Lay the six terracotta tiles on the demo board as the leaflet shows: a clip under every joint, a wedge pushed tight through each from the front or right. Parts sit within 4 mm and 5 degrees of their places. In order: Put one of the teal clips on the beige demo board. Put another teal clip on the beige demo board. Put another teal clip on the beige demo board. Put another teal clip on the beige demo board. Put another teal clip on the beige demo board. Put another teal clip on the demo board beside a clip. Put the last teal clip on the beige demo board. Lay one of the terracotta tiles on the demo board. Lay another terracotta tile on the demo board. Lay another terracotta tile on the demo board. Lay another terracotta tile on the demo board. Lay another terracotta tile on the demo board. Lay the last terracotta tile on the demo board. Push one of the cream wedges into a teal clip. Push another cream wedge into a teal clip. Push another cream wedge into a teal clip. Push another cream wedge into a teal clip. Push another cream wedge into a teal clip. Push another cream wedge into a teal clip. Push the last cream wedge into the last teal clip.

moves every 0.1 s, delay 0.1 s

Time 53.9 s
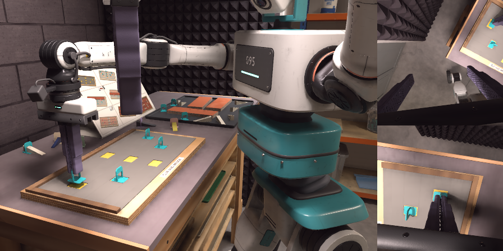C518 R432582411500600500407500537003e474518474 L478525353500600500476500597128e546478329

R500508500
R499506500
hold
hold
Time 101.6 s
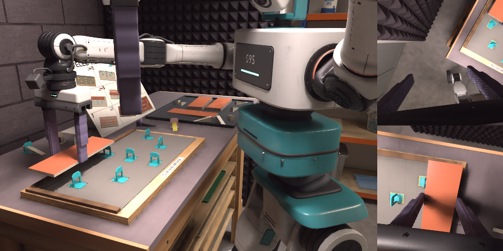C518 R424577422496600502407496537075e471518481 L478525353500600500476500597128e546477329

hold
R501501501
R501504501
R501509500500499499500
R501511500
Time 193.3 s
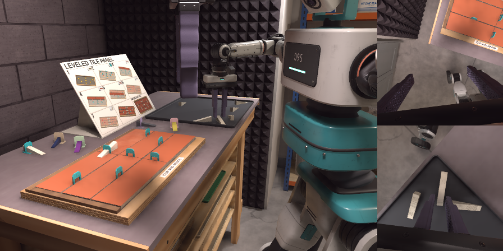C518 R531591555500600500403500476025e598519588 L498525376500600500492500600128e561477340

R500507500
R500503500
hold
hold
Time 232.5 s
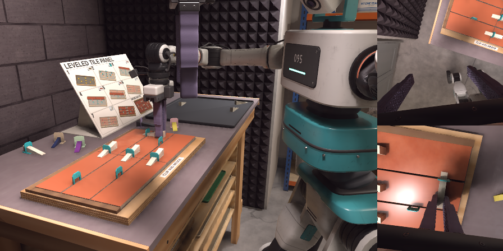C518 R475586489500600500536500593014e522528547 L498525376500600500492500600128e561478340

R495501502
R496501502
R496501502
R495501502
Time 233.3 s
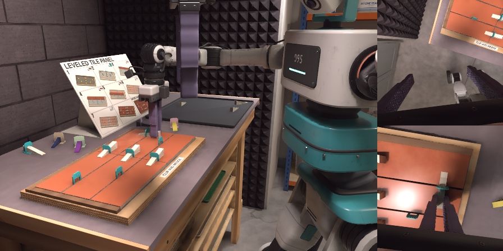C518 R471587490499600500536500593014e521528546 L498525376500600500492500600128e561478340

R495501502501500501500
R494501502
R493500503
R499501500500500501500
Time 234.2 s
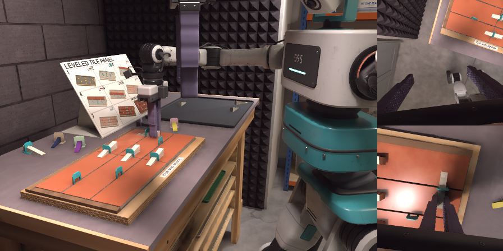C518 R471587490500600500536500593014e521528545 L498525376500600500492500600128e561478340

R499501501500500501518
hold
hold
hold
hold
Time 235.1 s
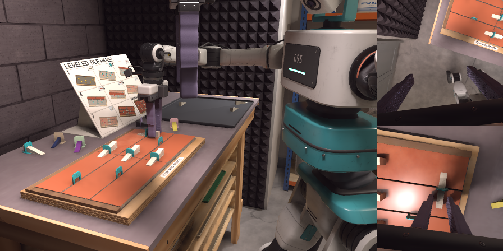C518 R470585491499600500536500593032e521527546 L498525376500600500492500600128e561478340

R506477508500504500503
R513482517500508500500
R520490526500512500507
R527496536500516499500
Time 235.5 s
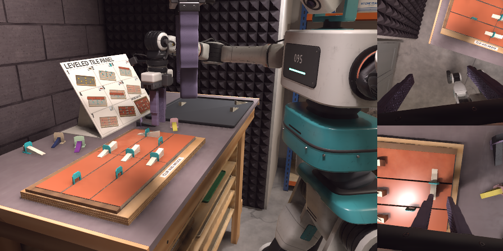C518 R475577496498600500545501589033e523524550 L498525376500600500492500600128e561478340

R533499543500520499500
R536500546500522499500
R537501547500522499500
R536501548500522499500
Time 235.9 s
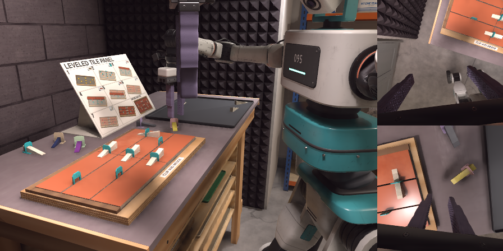C518 R491576518498600500573501569039e542525572 L498525376500600500492500600128e561478340

R536500548500523499500
R537500548500523499500
R537500548500522499500
R536500547500522499500
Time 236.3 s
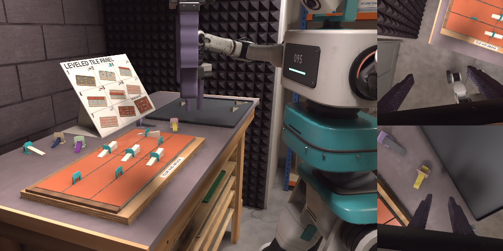C518 R508576539498600500592502540039e567524585 L498525376500600500492500600128e561478340

R536501547500522499500
R536501548500522499500
R536500548500522499500
R537500548500522499500e554498498
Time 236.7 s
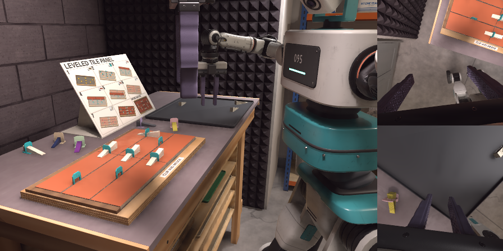C518 R524576560499600500600501506039e594521588 L498525376500600500492500600128e561478340

R536500548500522499500e550501494
R536500547500522499500
R536500546500522499500
R532501543501520499500
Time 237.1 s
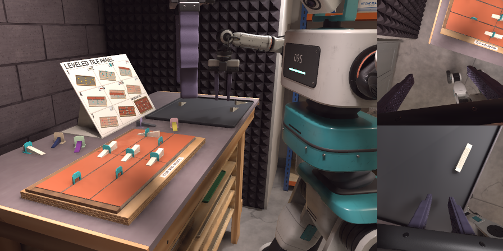C518 R539576579499600499597501476039e611521585 L498525376500600500492500600128e561478340

R528503537501517499500
R520509528501512500500e517503493
R513514518501508500500e511503495
R507513509e506499497
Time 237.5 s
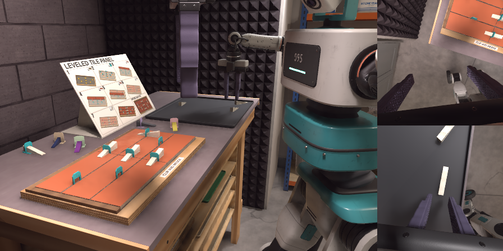C518 R550580594499600500588500453039e624520580 L498525376500600500492500600128e561478340

R503510503500502499500e503501499
hold
R499501500
hold
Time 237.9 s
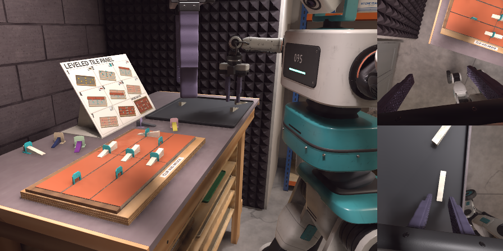C518 R551583595500600500587500452039e624521580 L498525376500600500492500600128e561478340

hold
R500503500500500500486
R499506500
R500511500
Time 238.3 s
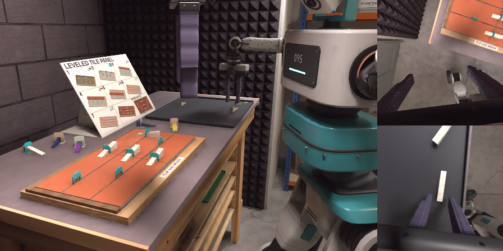C518 R551584595500600500588500452039e624521580 L498525376500600500492500600128e561478340

R500515500
R500517500
R500517500
R500512500
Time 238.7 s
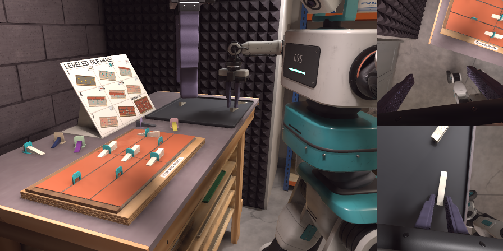C518 R551591595500600500587499452025e624520580 L498525376500600500492500600128e561478340

R500507500
hold
hold
R500500500501500501475
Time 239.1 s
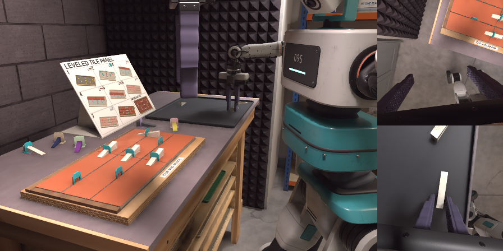C518 R551593595500600500588500452025e624520580 L498525376500600500492500600128e561478340

hold
R500500500500500500500
hold
hold
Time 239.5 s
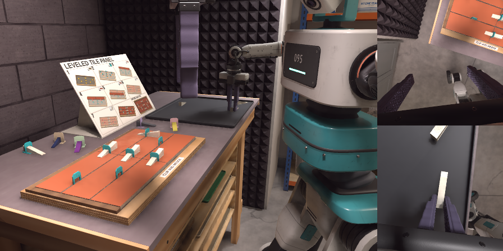C518 R551593595500600500588500452014e624520580 L498525376500600500492500600128e561478340

hold
R500499501
R500496501
R500491500
R500483499e500503500
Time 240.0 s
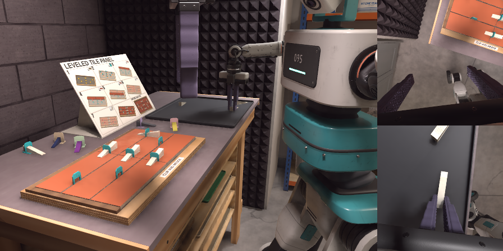C518 R551591595500600500588501452014e624520580 L498525376500600500492500600128e561478340

R500476499
R500473500
R500474500
R500480500
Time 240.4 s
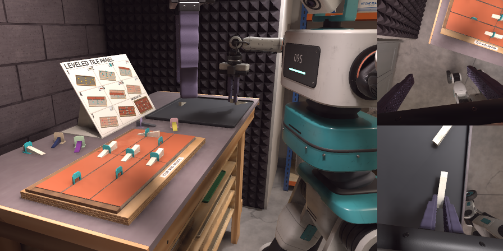C518 R551580595499600500588501452014e624520580 L498525376500600500492500600128e561478340

R500488500
R500495500
hold
hold
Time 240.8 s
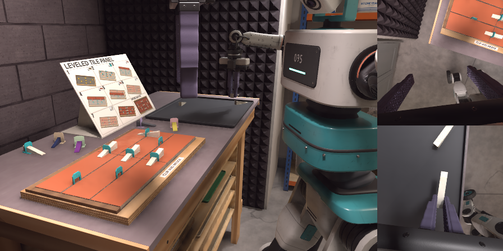C518 R551577595500600500588500452014e624519580 L498525376500600500492500600128e561478340

R496500496500498500500
R492500490500495500500
R485500480500492500500
R478500471500488500500e482504508
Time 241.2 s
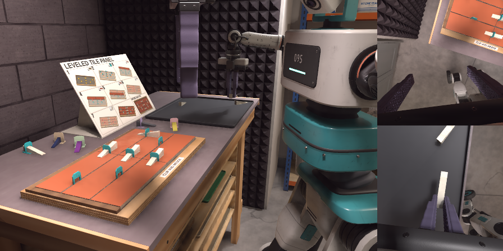C518 R547577590500600500591500458014e621519582 L498525376500600500492500600128e561478340

R472500462500484500500e471506511
R468500456499482500500
R468501452499481500500
R469501450500480500500
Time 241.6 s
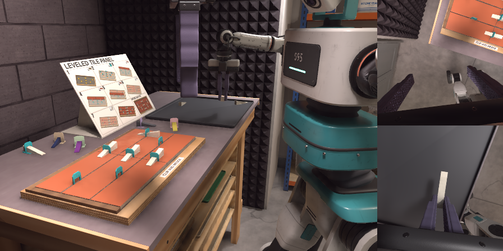C518 R533577571500600500599500484014e606520587 L498525376500600500492500600128e561477340

R470500450500480500500
R471500450499481500500
R473500449499481501500
R474500449499480501500
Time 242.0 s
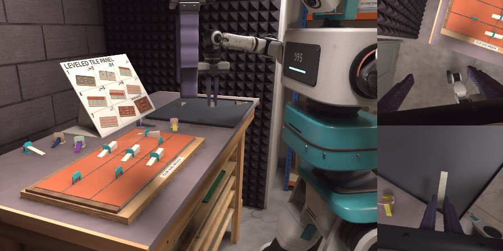C518 R520577549500600501599500514014e583521588 L498525376500600500492500600128e561477340

R475500448499480500500
R476500447499480500500
R478500447500480501500
R480500446500481501500
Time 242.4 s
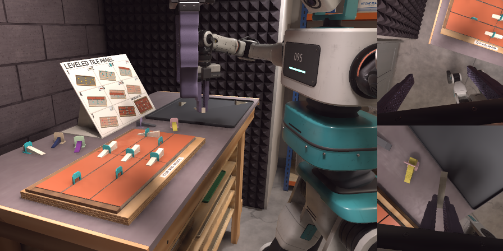C518 R510577525500600501590499544014e557524581 L498525376500600500492500600128e561477340

R481500446499481500500
R482500445499480500500e453499467
R484500444499480501500
R485499444499480501500
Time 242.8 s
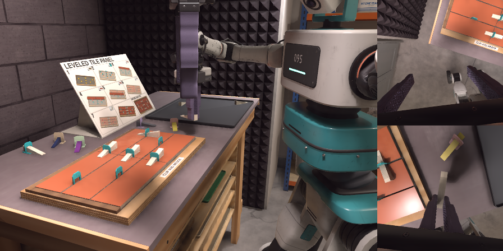C518 R502577504501600501575499567014e540525570 L498525376500600500492500600128e561478340

R486499443499480501500
R488500444499481501500
R490501448500483501500
R492501455500485500500
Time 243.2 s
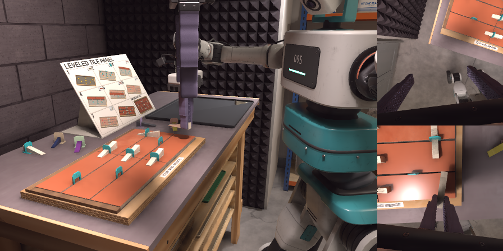C518 R496577476500600501549499587014e520524545 L498525376500600500492500600128e561478341

R494503466499489500500
R496507478499492501500
R498514489499496501500
R499519496
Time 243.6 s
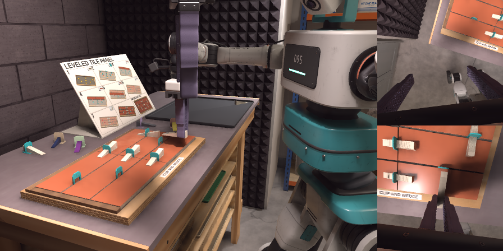C518 R494580465500600501537500593014e516525535 L498525376500600500492500600128e561478341

R500517500
R500512501
hold
hold
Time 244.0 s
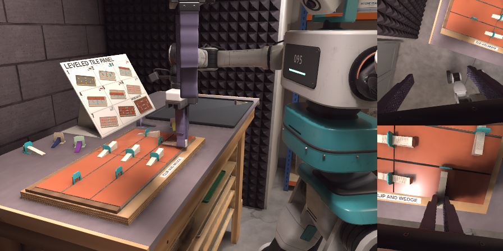C518 R494586465500600500537500593014e517528536 L498525376500600500492500600128e561478341

hold
R500500500
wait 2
R499500500
R498501501500499500500
R497501502
R496501503
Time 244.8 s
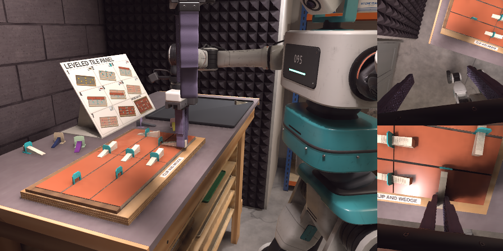C518 R494586465500600500536500593014e517528536 L498525376500600500492500600128e561478341

R495500502
R495500502
R495500502
R495500502
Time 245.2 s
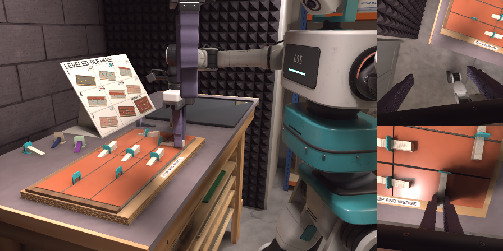C518 R492586466500600500536500593014e517528536 L498525376500600500492500600128e561478341

R495500502
R495500502
R495501502
R495501502
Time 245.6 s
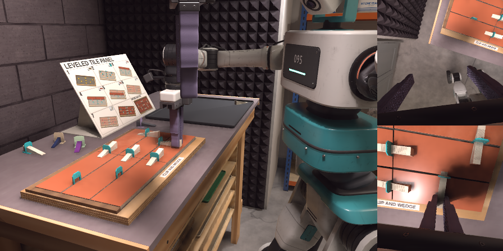C518 R490586467500600500536500593014e517528536 L498525376500600500492500600128e561478341

R495501502
R495501502
R495501502
R495501502
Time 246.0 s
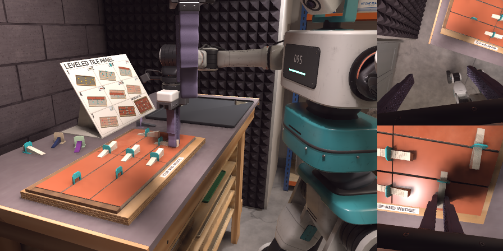C518 R487587468500600500536500593014e517528536 L498525376500600500492500600128e561478341

R495501501
R495501501
R495501502
R495501502
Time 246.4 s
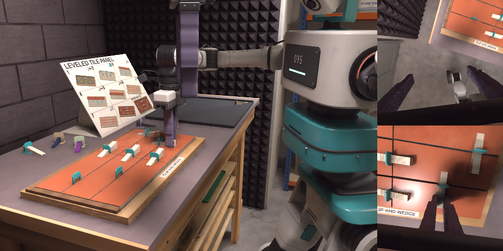C518 R485587469500600500536500593014e517528536 L498525376500600500492500600128e561478341

R495501502
R496501502
R496501502
R494501503
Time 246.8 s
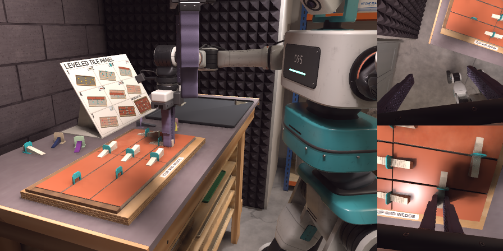C518 R484587469500600500536500593014e517528536 L498525376500600500492500600128e561478341

R493501503
R499501500
hold
hold
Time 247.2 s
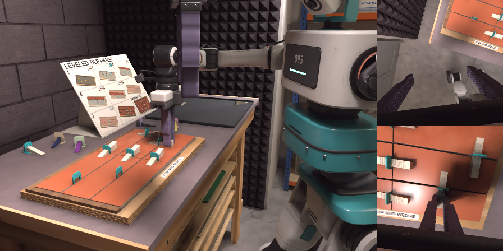C518 R484587469500600500536500593014e517528536 L498525376500600500492500600128e561478341

R499501501
hold
hold
R499501501500500501518
hold
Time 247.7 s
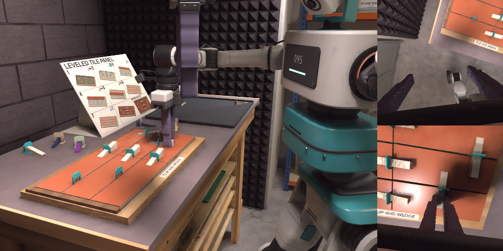C518 R484587469500600500536500593014e517528536 L498525376500600500492500600128e561478341

hold
hold
hold
hold
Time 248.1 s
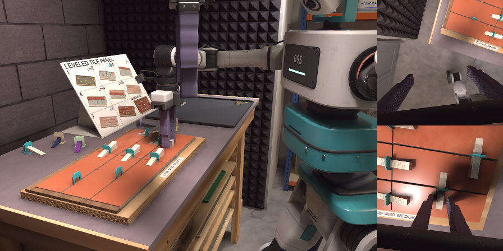C518 R483587469499600500536500593032e517528536 L498525376500600500492500600128e561478341

hold
hold
R500495500
R500489501
R502481503500501500500
